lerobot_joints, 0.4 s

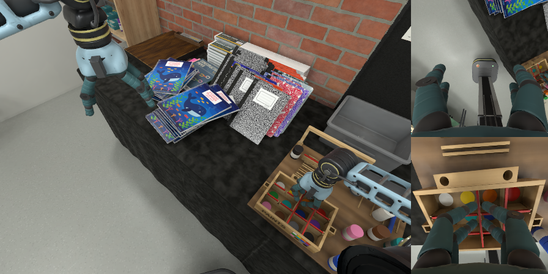R joints -31 62 3 114 -126 73 -11, 312 -402 68, 1 0 -100, -85 -53 -1, 6, tips 19 -11 130, 19 12 131, -19 11 131, -19 -11 131. L joints 110 26 -94 82 -72 97 -34, 503 96 426, 0 0 -100, 0 -100 0, 112, tips 19 66 131, 19 -66 131, -19 -66 131, -19 66 131. Torso joints 764. Base. Camera 128 -18 718, 62 -13 -78, -21 -98 0
{"right_j1.pos": -31.2, "right_j2.pos": 62.4, "right_j3.pos": 3.0, "right_j4.pos": 113.7, "right_j5.pos": -125.6, "right_j6.pos": 73.0, "right_j7.pos": -11.4, "right_grip.pos": 6, "right_thumb_x.pos": 18.6, "right_thumb_y.pos": -10.8, "right_thumb_z.pos": 130.3, "right_index_x.pos": 18.6, "right_index_y.pos": 11.5, "right_index_z.pos": 131.0, "right_middle_x.pos": -18.6, "right_middle_y.pos": 11.4, "right_middle_z.pos": 130.6, "right_ring_x.pos": -18.6, "right_ring_y.pos": -11.4, "right_ring_z.pos": 130.7, "left_j1.pos": 110.5, "left_j2.pos": 26.4, "left_j3.pos": -94.1, "left_j4.pos": 82.4, "left_j5.pos": -72.5, "left_j6.pos": 97.4, "left_j7.pos": -33.5, "left_grip.pos": 100, "left_thumb_x.pos": 18.6, "left_thumb_y.pos": 66.1, "left_thumb_z.pos": 131.0, "left_index_x.pos": 18.6, "left_index_y.pos": -66.1, "left_index_z.pos": 131.0, "left_middle_x.pos": -18.6, "left_middle_y.pos": -66.1, "left_middle_z.pos": 131.0, "left_ring_x.pos": -18.6, "left_ring_y.pos": 66.1, "left_ring_z.pos": 131.0, "t1.pos": 763.7, "forward.pos": 0.0, "left.pos": 0.0, "turn_left.pos": 0.0}

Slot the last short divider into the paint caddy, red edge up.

{"right_j1.pos": -24.9, "right_j2.pos": 58.4, "right_j3.pos": 7.9, "right_j4.pos": 102.7, "right_j5.pos": -124.4, "right_j6.pos": 76.1, "right_j7.pos": 7.8, "right_grip.pos": 8, "right_thumb_x.pos": 18.6, "right_thumb_y.pos": -11.8, "right_thumb_z.pos": 130.3, "right_index_x.pos": 18.6, "right_index_y.pos": 12.1, "right_index_z.pos": 131.0, "right_middle_x.pos": -18.6, "right_middle_y.pos": 12.0, "right_middle_z.pos": 130.5, "right_ring_x.pos": -18.6, "right_ring_y.pos": -12.0, "right_ring_z.pos": 130.7, "left_j1.pos": 110.4, "left_j2.pos": 26.4, "left_j3.pos": -94.1, "left_j4.pos": 82.4, "left_j5.pos": -72.5, "left_j6.pos": 97.4, "left_j7.pos": -33.5, "left_grip.pos": 100, "left_thumb_x.pos": 18.6, "left_thumb_y.pos": 66.1, "left_thumb_z.pos": 131.0, "left_index_x.pos": 18.6, "left_index_y.pos": -66.1, "left_index_z.pos": 131.0, "left_middle_x.pos": -18.6, "left_middle_y.pos": -66.1, "left_middle_z.pos": 131.0, "left_ring_x.pos": -18.6, "left_ring_y.pos": 66.1, "left_ring_z.pos": 131.0, "t1.pos": 763.8, "forward.pos": 0.0, "left.pos": -0.1, "turn_left.pos": 0.0}
